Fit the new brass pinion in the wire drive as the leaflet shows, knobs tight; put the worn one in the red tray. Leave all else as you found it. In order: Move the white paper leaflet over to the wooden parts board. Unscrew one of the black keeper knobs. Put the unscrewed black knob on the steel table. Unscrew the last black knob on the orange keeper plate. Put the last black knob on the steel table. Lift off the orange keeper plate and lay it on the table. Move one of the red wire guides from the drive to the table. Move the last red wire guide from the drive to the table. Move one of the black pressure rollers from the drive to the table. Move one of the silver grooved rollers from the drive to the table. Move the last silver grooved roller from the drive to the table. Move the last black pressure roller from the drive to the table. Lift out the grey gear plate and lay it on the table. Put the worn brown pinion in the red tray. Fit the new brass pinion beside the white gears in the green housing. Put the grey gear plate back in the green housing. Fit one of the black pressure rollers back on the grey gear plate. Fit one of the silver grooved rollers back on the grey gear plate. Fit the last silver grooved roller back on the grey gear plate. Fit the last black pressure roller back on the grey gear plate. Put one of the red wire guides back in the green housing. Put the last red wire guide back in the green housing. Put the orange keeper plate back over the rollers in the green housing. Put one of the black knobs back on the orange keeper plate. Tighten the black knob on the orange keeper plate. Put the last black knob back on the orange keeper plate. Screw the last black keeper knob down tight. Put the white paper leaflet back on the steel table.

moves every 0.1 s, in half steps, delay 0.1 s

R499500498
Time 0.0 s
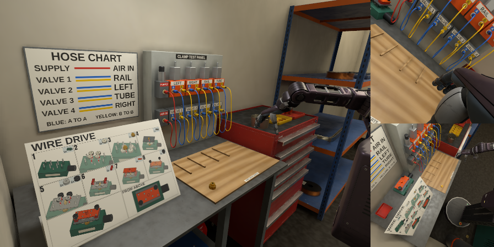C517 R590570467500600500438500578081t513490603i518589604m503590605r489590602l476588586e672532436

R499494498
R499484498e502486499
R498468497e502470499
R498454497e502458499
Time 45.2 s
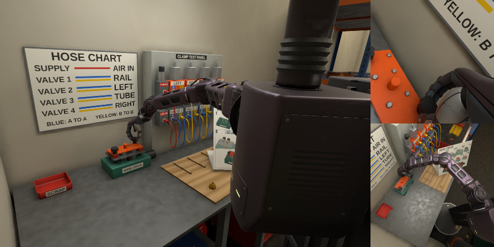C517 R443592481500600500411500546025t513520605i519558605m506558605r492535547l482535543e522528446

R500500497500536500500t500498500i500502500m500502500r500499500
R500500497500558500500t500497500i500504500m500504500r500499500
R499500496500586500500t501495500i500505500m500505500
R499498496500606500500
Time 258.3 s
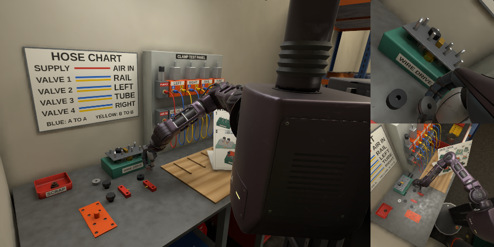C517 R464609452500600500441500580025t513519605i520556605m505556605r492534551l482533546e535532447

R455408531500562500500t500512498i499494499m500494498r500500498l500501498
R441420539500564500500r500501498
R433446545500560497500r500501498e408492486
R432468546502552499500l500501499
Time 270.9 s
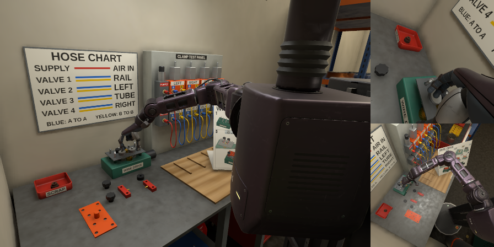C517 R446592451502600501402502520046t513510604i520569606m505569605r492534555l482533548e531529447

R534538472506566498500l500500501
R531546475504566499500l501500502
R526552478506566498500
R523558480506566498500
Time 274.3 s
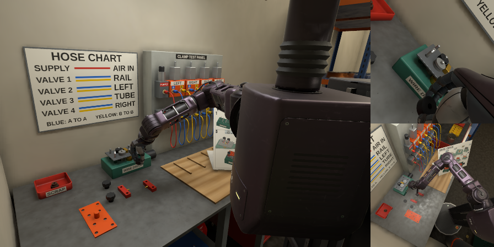C517 R454600447506600507424500565025t513519604i520557605m505557605r492534550l482533545e529531447

R458444564500436500500t500511498r500501498l500501498
R454462572500436500500
R450480577501440502500
R450492574501446502500
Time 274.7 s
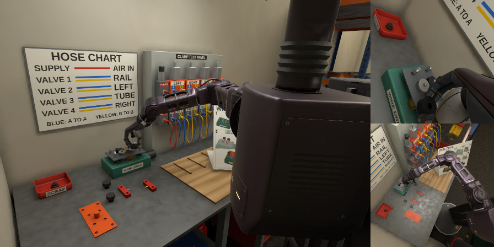C517 R446590460503600507404501527025t513520604i520557605m505557605r492535548l482534543e532529447

R456502565501458502500r499501499l500501499
R465508551501468502500
R480512530502480503500e456506491
R491514512502490503500
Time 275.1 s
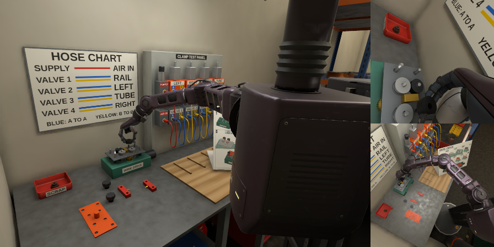C517 R438591473501600508400500501025t513520604i520557605m505557605r491536547l482535543e521530446

R500508503503496500500
R502504499
hold
hold
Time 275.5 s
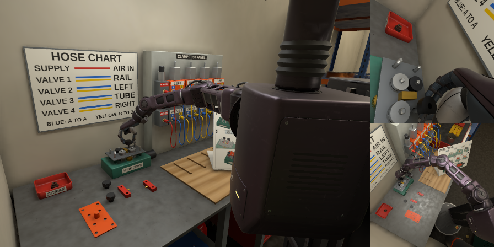C517 R437593474500600509400500497025t513520604i520557605m505557605r491536547l482535543e518530445

R502498496
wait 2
R502500496
R502504496
R502508496
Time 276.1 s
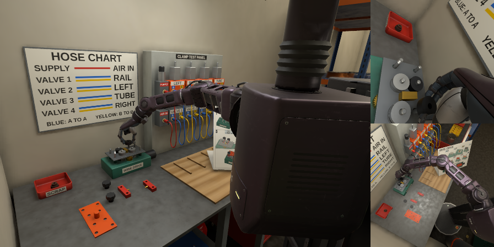C517 R437593474500600509400500497025t513520604i520557605m505557605r491536547l482535543e518531445

R502510496
R502510496
R500510497
R500508497
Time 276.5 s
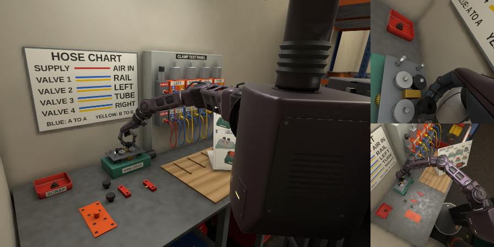C517 R437596474500600509400500497025t513520604i520557605m505557605r491536547l482535543e517531444

R502510496t502511498
R502510496
R500510497
R500508497
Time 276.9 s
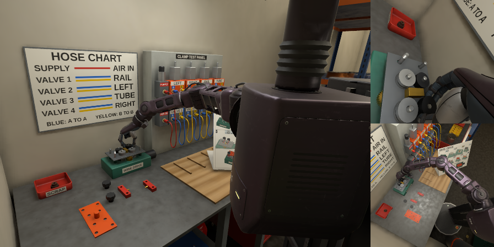C517 R437598473500600509400500497025t514519605i520557605m505557605r491536547l482535543e517532444

R500508497
R502506496
hold
R502500496
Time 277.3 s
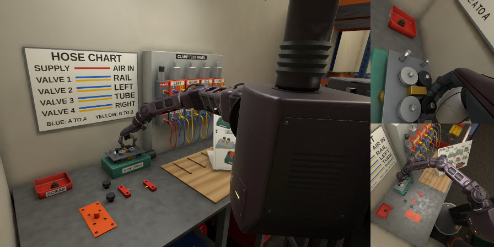C517 R437600474500600509400500498025t514520605i520557605m505557605r491536547l482535543e516533444

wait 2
R500500497500498500500t500505499i499497499m500497499
Rt501500500i500500501m500499500
R500500497500498500500t500498500i500502500m500502500
Rt500496500i500504500m500505500
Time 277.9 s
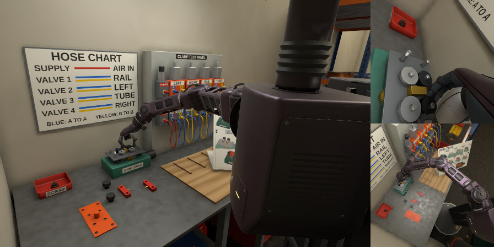C517 R437600474500600509400500497027t514518605i520558606m505557605r491536547l482535543e516533444

R502492496t499494500i500508499m500508500r500500501l500500501
R502482496i500509500m500507500r500499504l501497503
R502474499t499498500i500505500m500504500r500499503l500499504
R502472499i500501500r500499505l500498505
